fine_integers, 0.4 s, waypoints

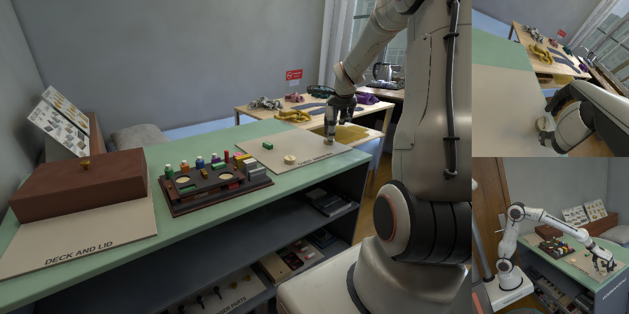R 591 -365 52, 1 -2 -100, 73 -69 2, 48, tips 21 32 177, 33 101 178, 9 101 178, -14 57 94, -30 55 85. Base. Camera -72 372 419, 81 -38 -44, -44 -90 -5
59120,-36514,5229,28621,12333,42,4790,2077,3210,17701,3331,10111,17847,914,10149,17801,-1366,5706,9363,-3013,5527,8473,0,0,0

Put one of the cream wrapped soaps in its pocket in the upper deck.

59143,-36359,3531,28653,12350,132,2977,2159,4124,17703,3331,9222,17848,911,9309,17802,-1377,5660,9331,-2983,5553,8386,-3,7,0
